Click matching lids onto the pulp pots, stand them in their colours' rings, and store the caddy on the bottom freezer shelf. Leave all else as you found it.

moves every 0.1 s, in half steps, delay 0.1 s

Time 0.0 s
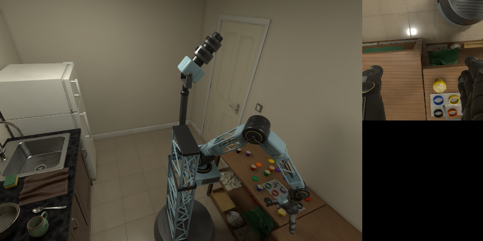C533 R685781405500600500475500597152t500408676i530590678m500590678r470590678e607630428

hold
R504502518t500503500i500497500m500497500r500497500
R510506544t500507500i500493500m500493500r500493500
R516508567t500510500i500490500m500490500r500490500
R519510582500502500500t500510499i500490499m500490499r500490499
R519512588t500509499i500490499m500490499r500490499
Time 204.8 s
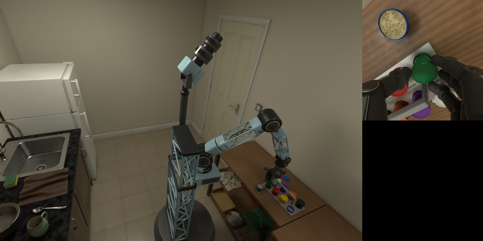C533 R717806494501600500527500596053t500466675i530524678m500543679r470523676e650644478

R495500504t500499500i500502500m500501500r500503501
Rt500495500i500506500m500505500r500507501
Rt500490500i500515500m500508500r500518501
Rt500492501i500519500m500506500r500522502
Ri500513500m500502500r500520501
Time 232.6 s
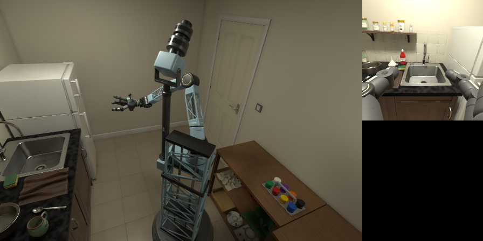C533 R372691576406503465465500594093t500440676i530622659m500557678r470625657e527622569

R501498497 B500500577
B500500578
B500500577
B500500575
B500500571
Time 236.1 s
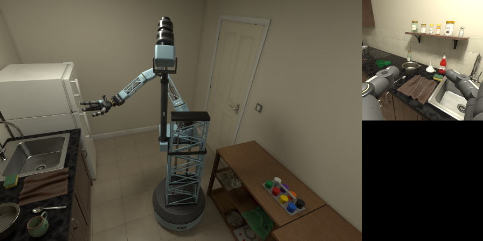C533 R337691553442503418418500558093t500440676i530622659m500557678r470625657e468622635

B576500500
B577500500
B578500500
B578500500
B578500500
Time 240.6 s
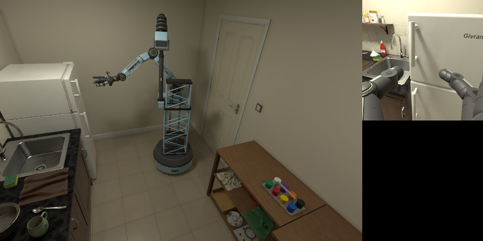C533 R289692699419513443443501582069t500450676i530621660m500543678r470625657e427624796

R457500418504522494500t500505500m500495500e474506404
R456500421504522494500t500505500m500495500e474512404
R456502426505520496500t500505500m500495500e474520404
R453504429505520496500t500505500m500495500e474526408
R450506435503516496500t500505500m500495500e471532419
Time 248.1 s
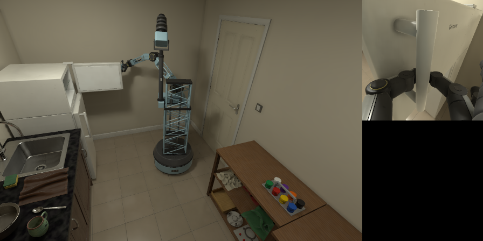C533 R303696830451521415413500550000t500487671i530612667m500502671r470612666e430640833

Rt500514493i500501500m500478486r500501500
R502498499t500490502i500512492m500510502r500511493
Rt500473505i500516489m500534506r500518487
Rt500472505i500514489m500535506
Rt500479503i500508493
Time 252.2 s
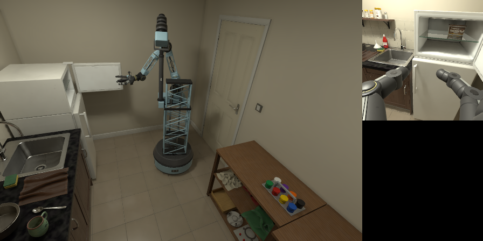C533 R340697734417514446446500584055t500459676i530624657m500538678r470625657e471599782

B496500499
B489500498
B480500497
B472500496
B464500495
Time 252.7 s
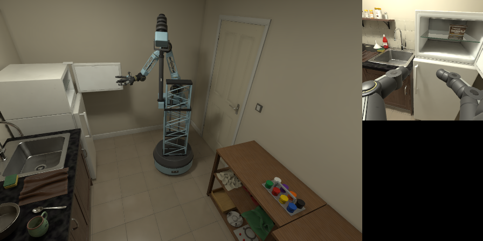C533 R340697729417514447446500584055t500459676i530624657m500538678r470625657e471599778

B457500494
B451500493
B446501491
B440501491
B435501492
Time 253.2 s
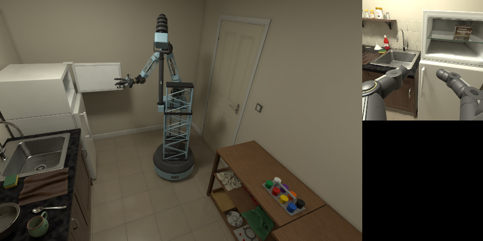C533 R342697709415514449449500586055t500459676i530624657m500538678r470625657e474599756

B432500492
B429501491
B427501489
B427501490
B427501491
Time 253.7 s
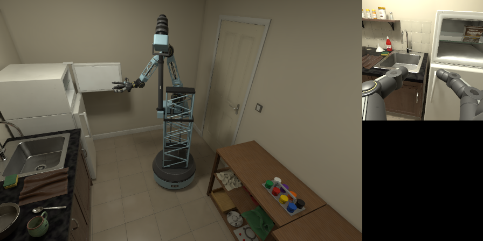C533 R344697682414514452451500587055t500459676i530624657m500538678r470625657e478599721

B427501490
B429501491
B432500492
B436500492
B440500491
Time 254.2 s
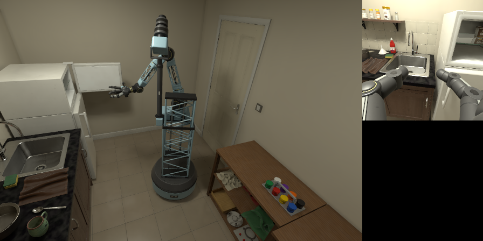C533 R345697646412514455454500589055t500459676i530624657m500538678r470625657e480599684

B445501491
B451500492
B458500495
B465500496
B472500495
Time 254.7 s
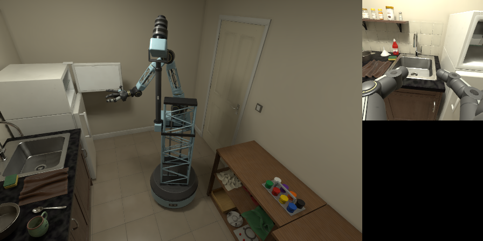C533 R345697624411514457457500590055t500459676i530624657m500538678r470625657e481599658

B480500497
B488500498
hold
B500500502
B501500506
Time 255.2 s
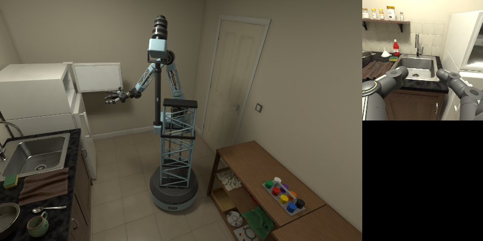C533 R345697618410514458458500591055t500459676i530624657m500538678r470625657e482599648

B500500510
B500500514
B500500518
B500500522
B500500525
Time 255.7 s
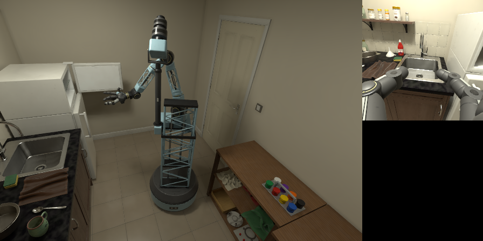C533 R346697611413514454453500588055t500459676i530624657m500538678r470625657e480599647

R501498497 B500500529
B500500532
B500500536
B500500540
B500500543
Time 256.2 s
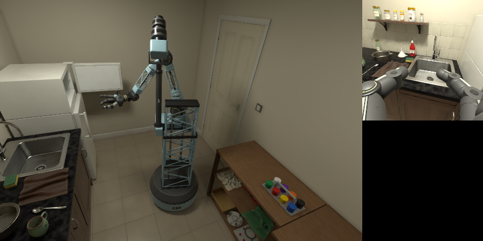C533 R348697591418514444443500582055t500459676i530624657m500538678r470625657e477598643

B500500546
R502500499 B500500549
B500500553
R501500497500498500500 B500500556
B500500559
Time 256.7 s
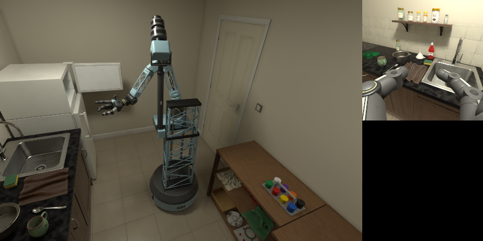C533 R355697561430514430429500571055t500459676i530624657m500538678r470625657e474598636

B500500561
B500500564
B500500566
B500500569
B500500571
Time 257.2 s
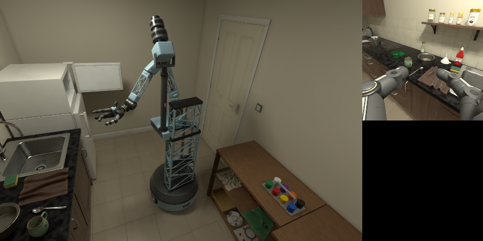C533 R373697525449514415415500552055t500459676i530624657m500538678r470625657e470599626

B500500573
B500500575
B500500577
B500500579
B500500580
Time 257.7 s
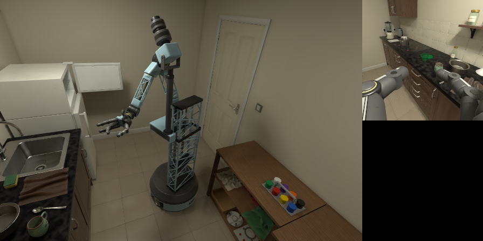C533 R403697490474514405404500527055t500459676i530624657m500538678r470625657e469599614

B500500581
B500500582
B500500584
B500500585
B500500585
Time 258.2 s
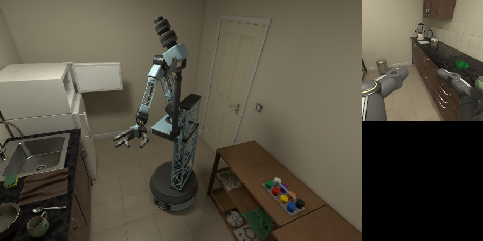C533 R446697462503514401400500497055t500459676i530624657m500538678r470625657e473599601

B500500585
B500500586
B500500586
B500500586
B500500586
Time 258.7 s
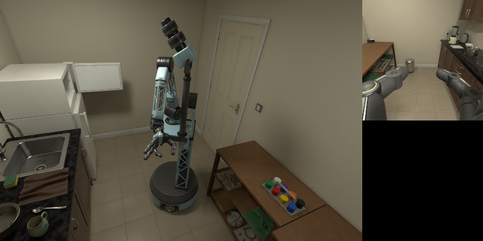C533 R493697449531514406405500469055t500459676i530624657m500538678r470625657e480599588

B500500585
B500500584
B500500584
B500500583
B500500582
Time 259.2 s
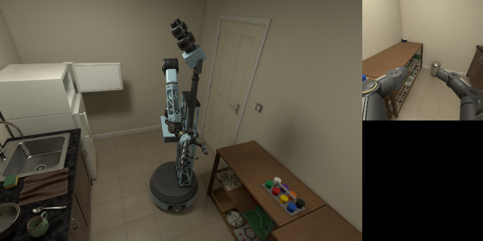C533 R551697452561514422421500439055t500459676i530624657m500538678r470625657e491599579

B500500581
B500500580
B500500577
B500500575
B500500574
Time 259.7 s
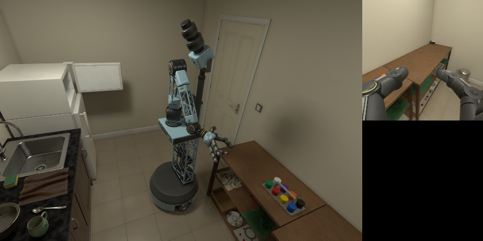C533 R597697469581514443442500418055t500459676i530624657m500538678r470625657e503599574

B500500572
B500500570
B500500567
B500500565
B500500562
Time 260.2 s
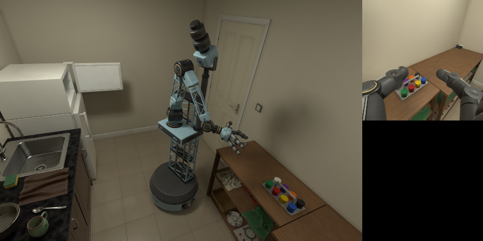C533 R632697495593514465465500406055t500459676i530624657m500538678r470625657e515599572

B500500560
B500500557
B500500554
B500500550
B500500547
